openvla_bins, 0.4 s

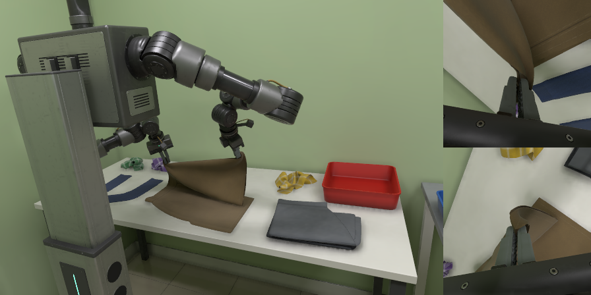R 63 27 1261, 25 69 68, 42 55 -72, 4. L -261 61 1463, 23 78 59, -93 35 -10, 5. Base. Camera 636, -8 -95 -30

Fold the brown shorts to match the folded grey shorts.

145 90 162 107 94 101 13 140 109 150 125 169 164 0 128 128 128
